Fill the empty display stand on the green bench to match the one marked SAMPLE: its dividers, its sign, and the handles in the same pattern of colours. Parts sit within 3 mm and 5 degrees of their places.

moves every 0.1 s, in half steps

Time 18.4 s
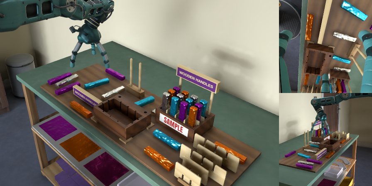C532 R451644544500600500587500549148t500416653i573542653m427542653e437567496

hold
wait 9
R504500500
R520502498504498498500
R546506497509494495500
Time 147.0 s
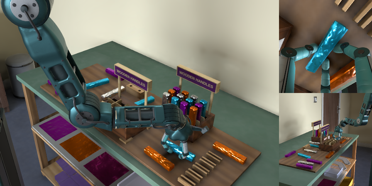C532 R540696463505600508439510422036t500473652i523513650m479512651e462630435

Ri498490498m507488495
Rt500508497i499495499m504494498
Rt500499500i499500500m501500500
Ri501501500m499500500
Rt500499500i502501500m498501500
Rt500499500i502501500m498501500
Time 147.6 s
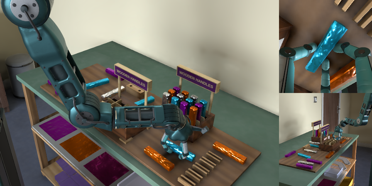C532 R540696463505600508439510422039t500470653i524514650m477513652e462630435

Rt500498500i503502500m497502500
Rt500494499i508504501m492505500
R500500500
Rt500497500i505503502m495503501
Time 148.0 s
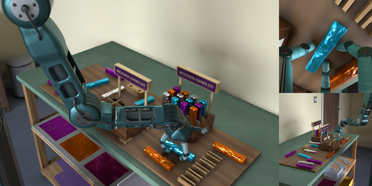C532 R540696463505600508439510422052t500465652i530517651m471517652e462630435

Ri501501501
Rm498501501
Ri501500501
hold
Rm498501501
hold
R500490500i502501501m498501500
R500470500
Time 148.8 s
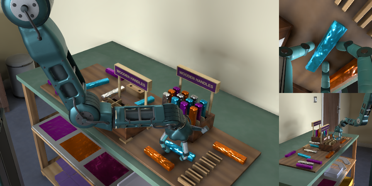C532 R540696463505600508439510422055t500464653i531518653m469518653e462630435

R496452502494496497500i501500500
R490446503481488492500m501500500
R481460512468482483500i499500500
R472484523457476475500
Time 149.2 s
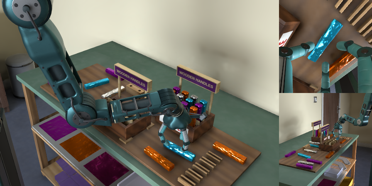C532 R538686463512599496445503416056t500464653i531518653m469518653e458631436

R467498532450470469500
R468500534448468470500
R469500532452470471500
R473498529461472474500
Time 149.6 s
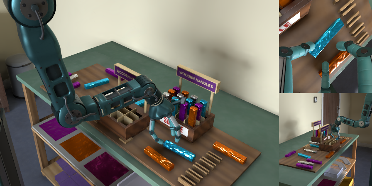C532 R533685469534589469462483409055t500464653i531518653m469518653e448633438

R479496527467476478500
R483496524474480483500
R488496517483488490500
R495498507492496497500
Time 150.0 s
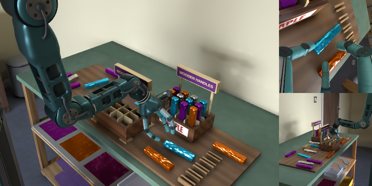C532 R529683474554572457473466410055t500464653i531518653m469518653e444633439

hold
R500500500500500500500
R500500500
hold
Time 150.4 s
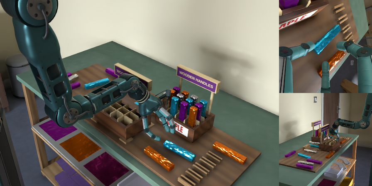C532 R529683474554572456474465410055t500464653i531518653m469518653e445633439

R504510498t500502500i499499500m501499500
R508524497t500505499i494497498m505497498
R511534495502502500500t500502500i498499500m502499500
R511538493t500502499i497498499m503498499
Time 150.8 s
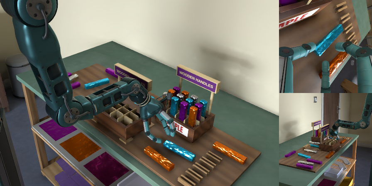C532 R530688474554572456473465410048t500467652i528516652m472516652e445633440

R509534495t500507498i492495498m508495498
R506526495t500501500i499500500m500500501
R504518496t500504500i495497499m505497499
Rt500498501i503502501m497502501
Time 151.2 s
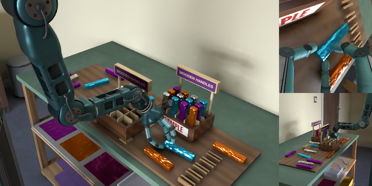C532 R532694472554572456473465410041t500471652i524514651m475514652e447633440

Rt500498501m498501501
hold
Ri502501501
Rt500505500i497498501m504498500
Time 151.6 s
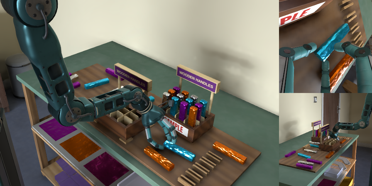C532 R532694472554572456473466410045t500469653i527515652m473515653e447633440

R500502500
R500504500t500505500i495497500m505497500
Rt500505500i495497500m504497500
R500502500t500505500i495497500m504497500
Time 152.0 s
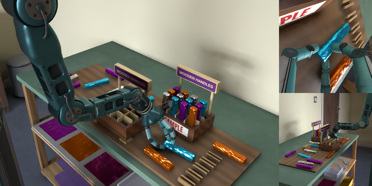C532 R532695472554572456473466410032t500475653i521512653m478513653e447633440

Rt500500499i495497500m500500499
Rt500499500i495497500
R500500500i495497500
Ri495497499
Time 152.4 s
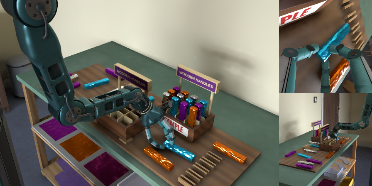C532 R532695472554572456473466410029t500475653i515509653m477513652e447633440

Ri495497500m500500501
Rt500504499i495497498m503498499
Rt500507497i492495495m507496497
hold
Rt500506498i492495496m507496498
Rt500507498i492495496m508495497
Ri491495496m509495497
Rt500508497i490494495m510494496
Rt500509496i489494495m511493495
Rt500510496i489494494m512493494
Rt500511496i488493494m514492494
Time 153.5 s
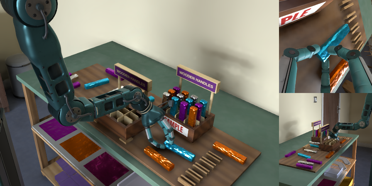C532 R532694473554572456473465410024t500477652i512507651m479512652e447633440

Rt500512495i487493493m515492493
Rt500513495i486492493m516491493
Rt500513494i486492492m517490492
Rt500514494i485492492m518490491
R500500500t500515493i484491491m519489490
R500492500
R500484500t500517492i483491490m521488488
R500478500t500512494i489494494m515491492
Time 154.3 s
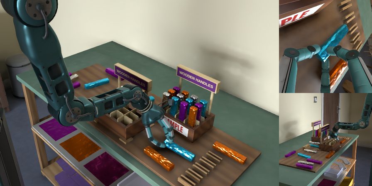C532 R532693473554572456473465410022t500478652i510506651m479512652e446633440

R500472500i491495495m515491492
R500468500i492496496m515490492
R500464500t500513495i494497497m515490492
R502460500i496498498m515490492
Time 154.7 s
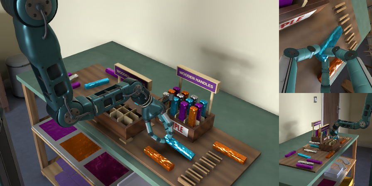C532 R532686473554572456473466410019t500478652i507504650m479512652e446633439

R502462500m515489492
R500468500t500513494m515489491
R500478500i497499499m515489492
R500490500i497499499m515488492
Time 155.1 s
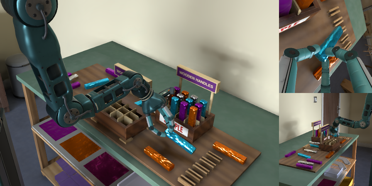C532 R532679472554572456473466410019t500478652i507504650m479512652e446633439

Rm515488492
Ri497499499m515488492
Ri497499499m515487491
R500494498496492498500i497499499m514487491
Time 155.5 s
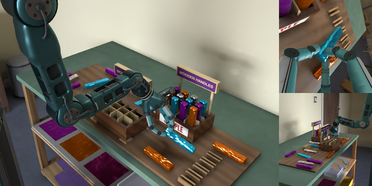C532 R532679472554572456473465410019t500478652i507504650m479512652e446633439

R499486492487480495500t499514494i498499499m514487491
R498478486481468492500t499514494m515487491
R500472482475456489500t499514494m515486491
R500468480470448485500t499514494m515486491
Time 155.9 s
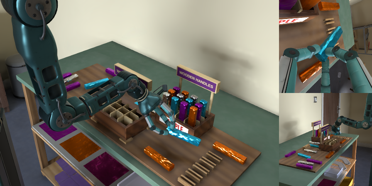C532 R532673470570561463495452412019t500478652i507504650m479512652e441634435

R500464478466442480500t499514493m515486490
R502460480461438476500t499514493m515486490
R502462482459438474500t499514493m515485490
R501462488457440473500t499514493m515485490
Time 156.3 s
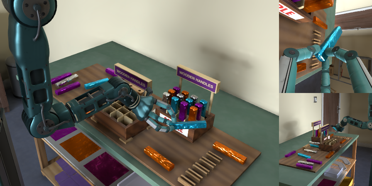C532 R533664466591540486521428434019t500478652i507504650m479512652e430634427

R501462494454442471500t499515493m515485490
R502464500452444471500t499515493m515485490
R501466506449446474500t499515493m515485490
R501464508445450476500t499514493m515485490
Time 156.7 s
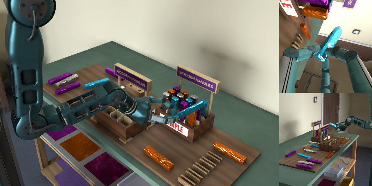C532 R533657467597522511525408469019t500478652i507504650m479512652e423633425

R499464510443452478500t499514493m515485490
R497466512443452480500t499516493i497499499m517483489
R493462513441452478500t499515493i498499499m516484489
R487458513441454478500t499515493m516484489
